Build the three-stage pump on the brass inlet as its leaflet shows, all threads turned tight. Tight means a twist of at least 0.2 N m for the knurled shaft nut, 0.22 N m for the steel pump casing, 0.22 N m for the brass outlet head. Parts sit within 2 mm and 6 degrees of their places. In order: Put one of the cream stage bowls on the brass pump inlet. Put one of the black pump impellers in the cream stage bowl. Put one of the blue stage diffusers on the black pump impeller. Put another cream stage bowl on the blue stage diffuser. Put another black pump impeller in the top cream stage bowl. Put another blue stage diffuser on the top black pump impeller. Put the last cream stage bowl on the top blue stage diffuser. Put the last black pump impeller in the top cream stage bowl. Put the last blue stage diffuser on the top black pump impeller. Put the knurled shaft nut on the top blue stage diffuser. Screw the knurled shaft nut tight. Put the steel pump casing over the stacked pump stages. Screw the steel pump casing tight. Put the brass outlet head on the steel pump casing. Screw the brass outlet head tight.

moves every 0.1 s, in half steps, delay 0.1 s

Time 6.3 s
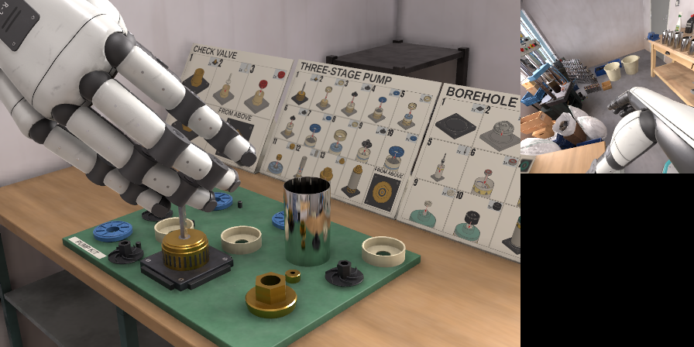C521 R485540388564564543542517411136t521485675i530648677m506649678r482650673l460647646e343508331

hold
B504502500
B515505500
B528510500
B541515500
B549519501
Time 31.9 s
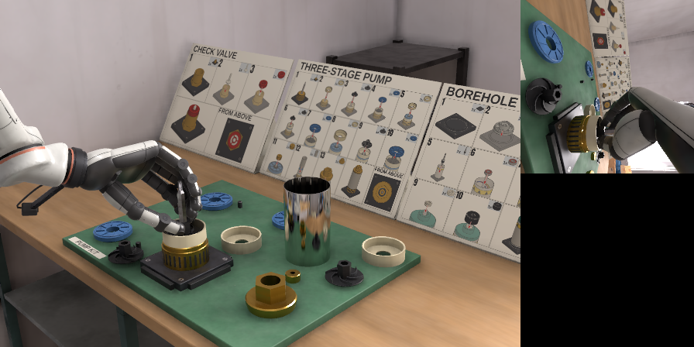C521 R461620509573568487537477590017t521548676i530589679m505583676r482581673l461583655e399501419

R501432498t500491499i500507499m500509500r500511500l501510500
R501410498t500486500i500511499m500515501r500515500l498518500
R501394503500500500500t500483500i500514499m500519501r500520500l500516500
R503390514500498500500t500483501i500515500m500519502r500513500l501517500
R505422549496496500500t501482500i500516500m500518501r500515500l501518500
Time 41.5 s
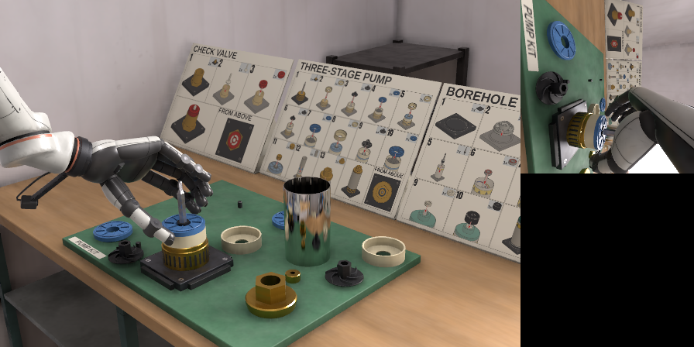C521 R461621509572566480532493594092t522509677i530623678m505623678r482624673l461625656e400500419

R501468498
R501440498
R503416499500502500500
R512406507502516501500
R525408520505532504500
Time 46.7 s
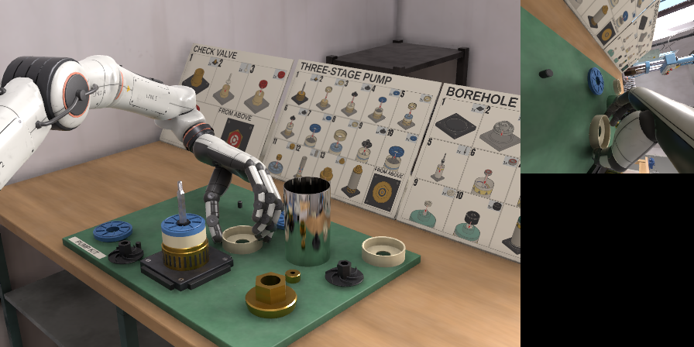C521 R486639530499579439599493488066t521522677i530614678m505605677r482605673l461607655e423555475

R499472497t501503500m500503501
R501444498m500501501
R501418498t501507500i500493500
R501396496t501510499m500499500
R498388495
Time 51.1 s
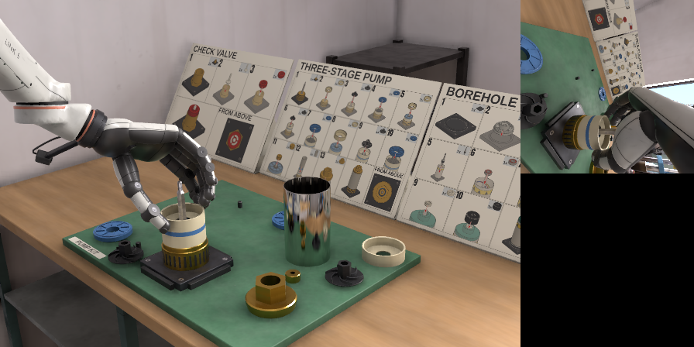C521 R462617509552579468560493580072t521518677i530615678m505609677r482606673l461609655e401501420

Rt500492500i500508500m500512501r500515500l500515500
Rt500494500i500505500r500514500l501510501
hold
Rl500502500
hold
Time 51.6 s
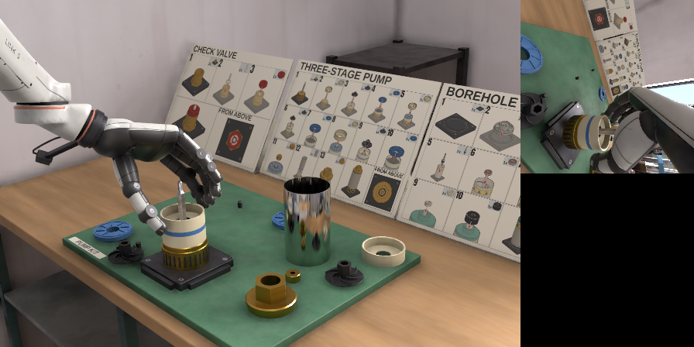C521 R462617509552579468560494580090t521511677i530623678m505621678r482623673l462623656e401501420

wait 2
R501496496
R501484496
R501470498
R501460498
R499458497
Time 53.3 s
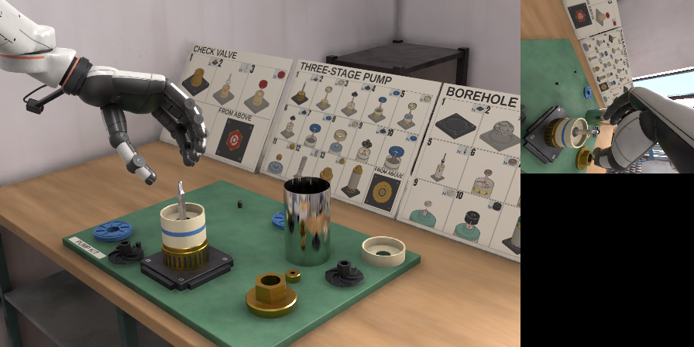C521 R457595511547579461572491569063t521523677i530609678m505608678r482610673l461612655e399499414

R440544529495558490500t500509500i500488500m500488500r500488500l500487500
R440556529495558492500t500510500i500495500m500494500r500495500l500495500
R443560526496556492500t500499500m500499500r500496500l500495500
R444566524496554492500t501504499i500496499m500498499
R452578520496546492500t500503500i500497500m500499500
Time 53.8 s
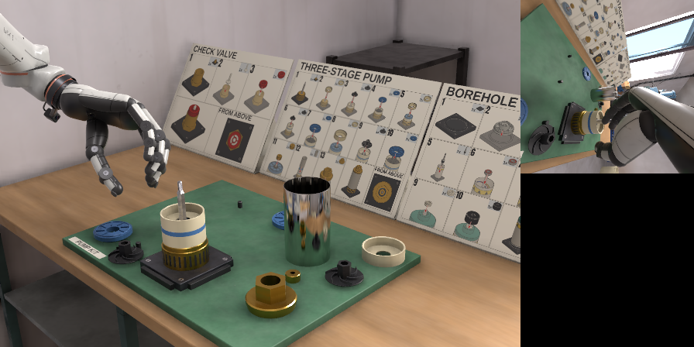C521 R440607518526575440596485524042t521533677i530597678m505596678r482596672l461599655e396514448

R463590514498536495500t500505500i500498500m500499500r500499500
R481578506499522497500t501510498i500496499m500497499
R494556500t500501500i499500500m501500500
R499532497499502502500t500499500i500501500
Rt499497501i500502501m500501501
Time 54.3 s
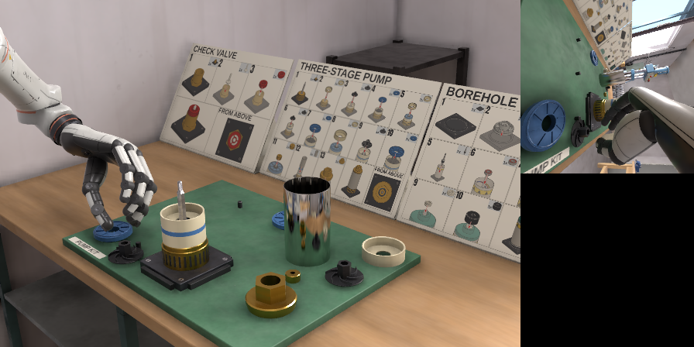C521 R432626520515573434598482502032t522540676i529593678m506594678r482595672l461597655e394533467

hold
hold
R499516497
R499534497
R499540497501500498500
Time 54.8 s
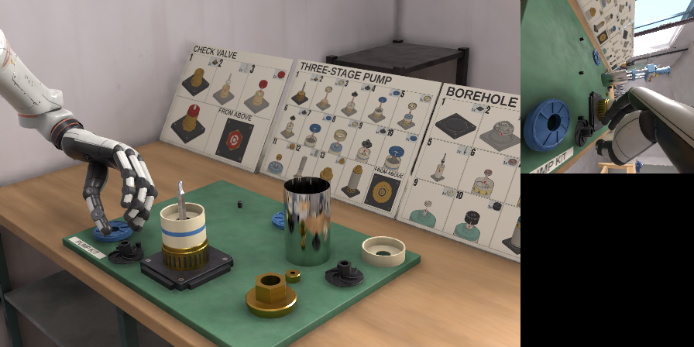C521 R432629520514574434598483502034t521539676i530594678m506594678r482595672l461597655e394533467

R501534498
R501524498
R501516496
hold
hold
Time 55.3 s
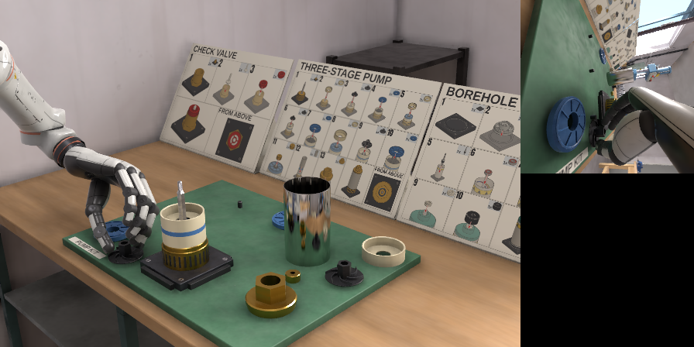C521 R432637520515573434598482502034t521539676i530594678m506594678r482595672l461597655e394537470

hold
R499498497
hold
Rt500505500i500494500m500494500r500495500l500494500
Rt500511500i500488500m500488500r500489500l500489500
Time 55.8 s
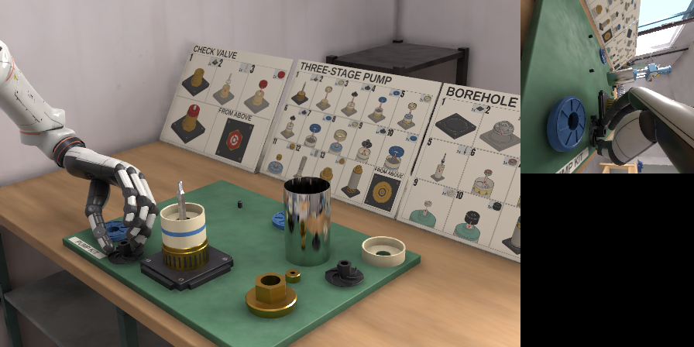C521 R432636520515574434598482502033t521539676i530594678m506594678r482595672l461597655e394537470

Rt500512500i500489500m500489500r500488500l500489500
Rt500505499i500497499m500498499
Rt501511496i500493497m500499498r500496500l500496500
Rt503518494i499489496m500498498r500498500
Rt503519494i499487496m500496499
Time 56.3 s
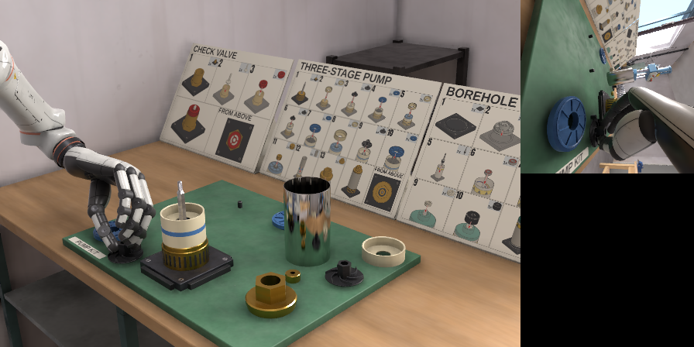C521 R432636520515574434598482502014t521550676i530586678m506583677r482581673l461584655e394537470

Ri499486495m500496499r500498500l500499500
Rt503517495i499484495l500498500
Ri499483495r500498500
Rm500499500
hold
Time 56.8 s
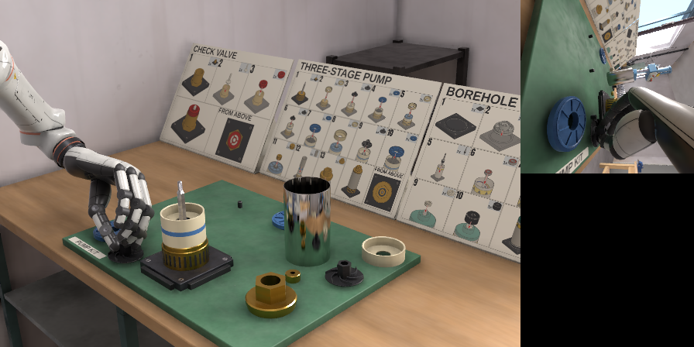C521 R432636520515574434598482502009t520552675i530587679m506579676r482579673l461582655e394537470

R501490498t505517495i499481494m500498500r500499500l500499500
R501478498
R499456497
R499430497t504515495i498485495r500499500l500499500
R501406496500498500500t504513496i498486495m500501500
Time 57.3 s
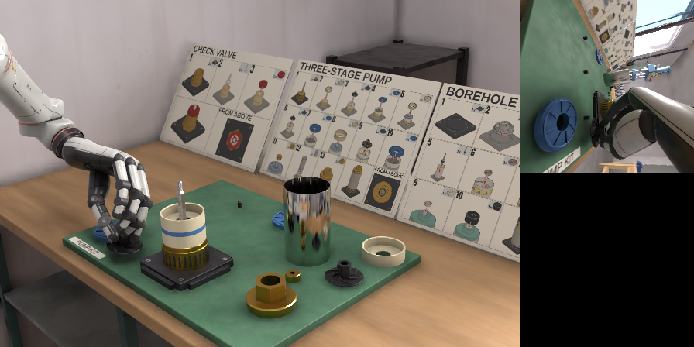C521 R432630520515574434598482502008t520552676i531586679m506577676r482578673l461581655e394535469

R504390495500494500500t504511497i498487496
R512390490500484500500t504510497i499487496m500502501
R528398483498466499500
R540410474498450499500i499486495
R543434471498444499500
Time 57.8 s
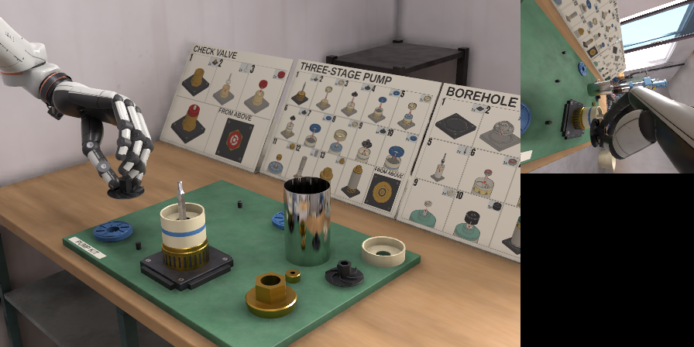C521 R437602519527574438596482521010t521551676i530586679m506579676r482577673l461580655e394519454

R545452472501442498500t504511497
R545462472501442498500t504513497
R548466469501440498500t504514496i499486496m500499500
R549468467502440501500
R549474467502442501500i500487496
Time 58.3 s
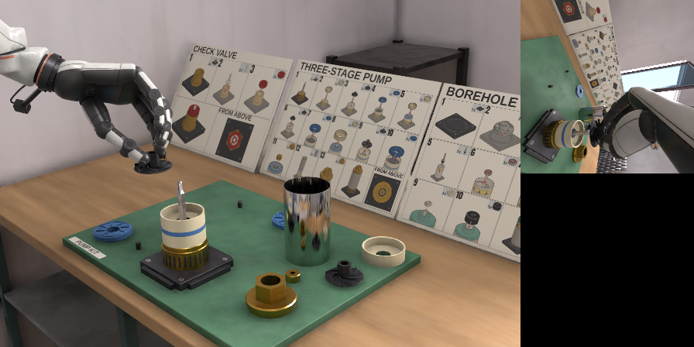C521 R453589512558573464567483572010t521550676i529586679m506578677r482577673l461580655e397499415

R547484471502444501500t503512497i500488496m500501500
R537504475502454501500t503510497
R522526482504474501500t503509497i499489496
R509532493502488501500i499489497
R503518497t503511497i499489496
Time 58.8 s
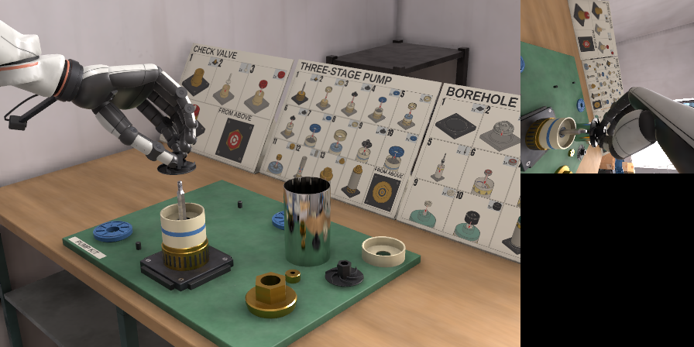C521 R461591508566574485540483590011t521549676i530585679m506579677r482577673l461580655e397497396

Rt503514496i499487496m500499500
Rt503515496i499486496
Rt504516495i499486495
R501502498t504515496i498485495
R500506500501500498500t503513497i498487496
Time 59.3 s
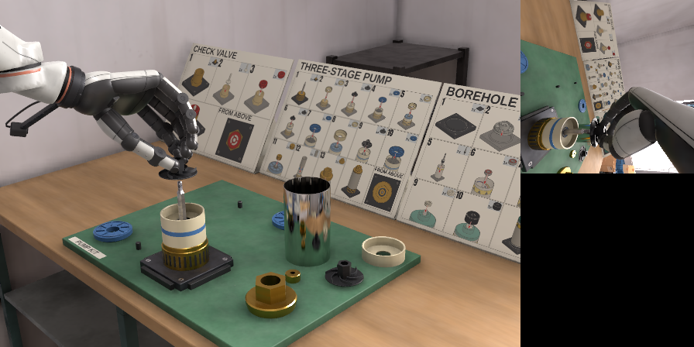C521 R461592508566573486539482590010t521550676i531586679m506578677r482577673l461580655e397497396

R500510500501500496500t503512497
R500510500501502496500t504511497
R501510498501502496500t503509497i499488496m500501500
R501510498t503507498i500489497
R501512498501500496500t502506498i500490497m500502500
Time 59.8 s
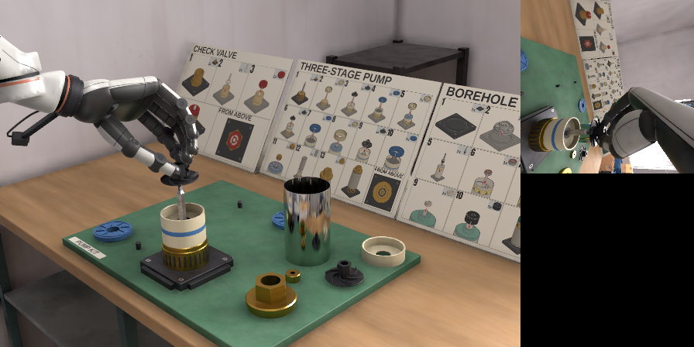C521 R461595509568572486539480590011t522549677i529586679m506579677r482577673l461580655e397497398

R501512498t502508498i499489497
R501510498t502510497i499489496m501500500
R501508498t503513496i499488496m500499500
R501510498t503514496m500498500
R501510498t503515496i499487496
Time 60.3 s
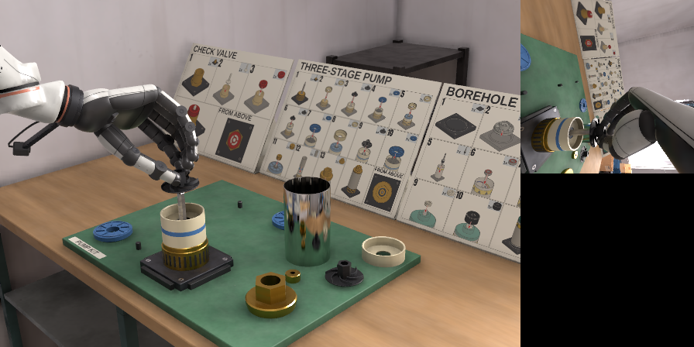C521 R461598509569571486539479590012t522549676i530585679m506579677r482577673l461580655e397498401

R501510498
R501510498t503513496i499487496
R501510498t503511497i499488496
R501510498t503510497m500501500
R501510498i499489496
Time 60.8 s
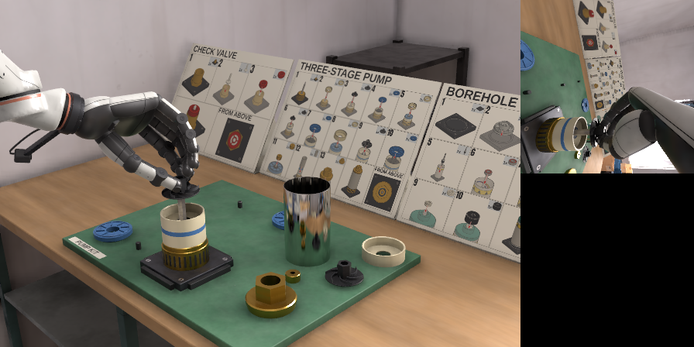C521 R461602509569571486539480590011t521549676i530585679m506578677r482577673l461580655e398498403

R501508498t503509498
Rt503511497i499488496
Rt503513496m500499500
Rt503514496i500488496
Rt503514496i500487496
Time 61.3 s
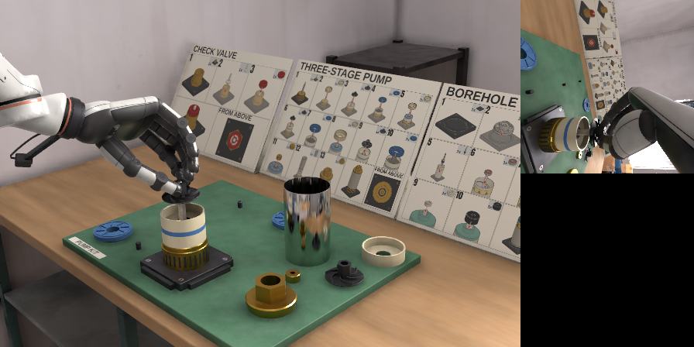C521 R461603509569571486539479590011t521549676i529585679m506578677r482577673l461580655e398498404

R501508498
R501526498i499488496
R501540498
R501540498t503512497
R501530498t503511497m500501500
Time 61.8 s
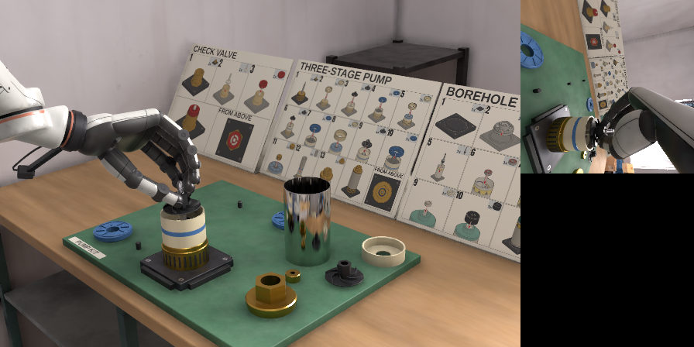C521 R461609509569571486539480590011t521549676i530585679m506578677r482577673l461580655e398498408

R501520498
R501512498
R501510498
R501508498t504512497
hold
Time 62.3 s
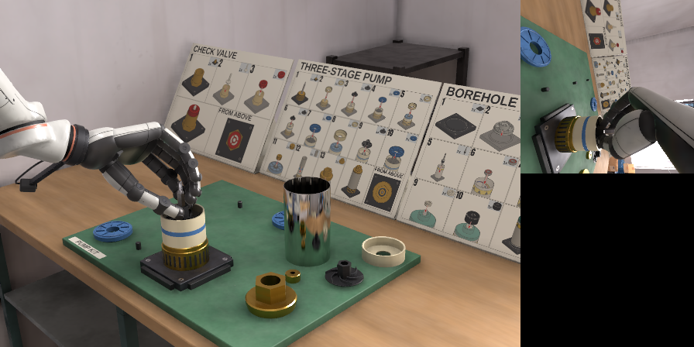C521 R461614509569571486539480590011t521549676i530585679m506579677r482577673l461580655e399499413

hold
Rt502507498i499493498
Rt500501500i500499500
R502498501t500499500i500501500m500501500r500501500l500501500
R502492501t500498500i500501500m500502500r500502500l500502500
R503476499t501498500i500502500m500503500r500503500l500503500
R501456498t500498500i500503500m500503500r500503500l500503500
R501430498t501493500i500507500m500510501r500512500l500510500
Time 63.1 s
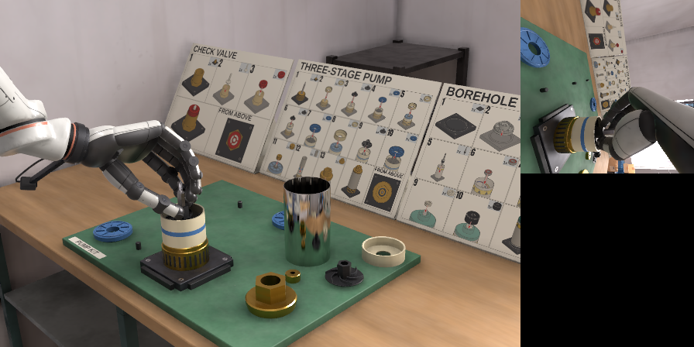C521 R461612509569571486539480590016t521546677i530587679m506581677r482579673l461582655e399499411

R504410501499500502500t500489500i500511499m500515501r501511499l499516500
R523410517497500501500t500485500i500514499m500517501r500516500l499519500
R548432537496502500500t500484500i500515500m500518501r500519501l499520500
R568484558494502500500t501483500i500516500m500518500r499523501l501519500
R579528568494500498500t500483500i500516500m500518500r500521500l502515500
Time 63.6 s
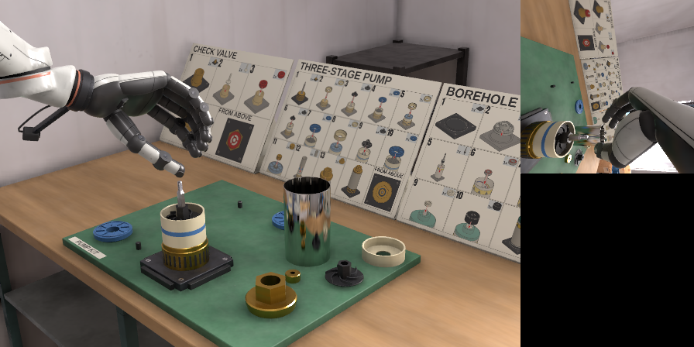C521 R468591515569571484540482590058t521527677i530606678m506605678r482603673l459609655e399498407

R584552572494500498500t500487500i500512500m500513500r500515500l502510500
R584554572494498498500
R580552571495498496500r500503500l500503500
R582552571497498497500l500503500
R582554571497498497500
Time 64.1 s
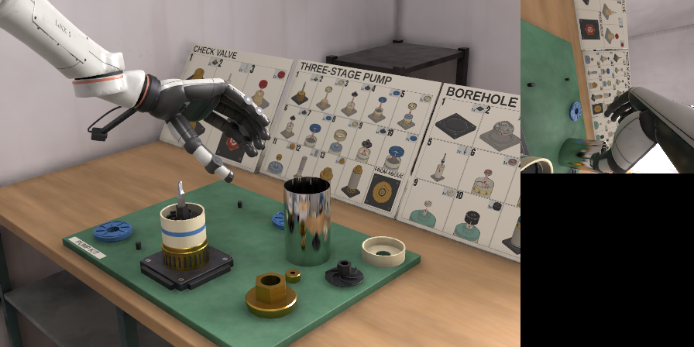C521 R489603533568569478541489591088t521511677i530621678m506621678r482622673l461623655e408505430

R580556566497498497500l500501500
R566570557499496497500
R550582542499496497500
R528576523
R510560508
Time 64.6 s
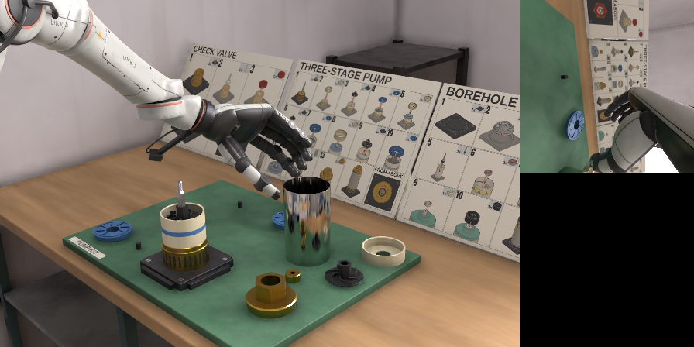C521 R509624550569568474541494591089t521511677i530621678m506621678r482623673l461625655e422524455

R501530498
R499510497
hold
hold
R501516498
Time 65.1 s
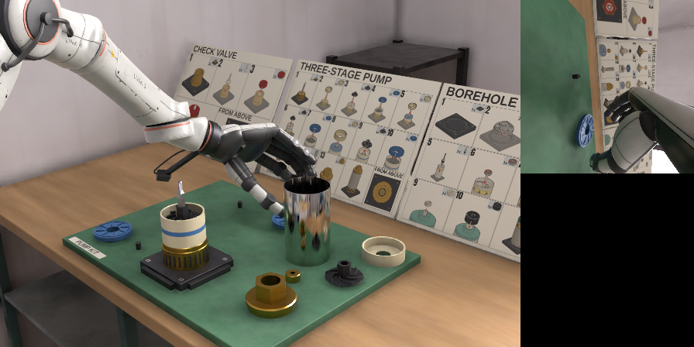C521 R509630551570567475540493592089t521511677i530621678m506621678r482623673l461625655e422526456

R501534498
R499542497
R499534497
R499524497
R499516497
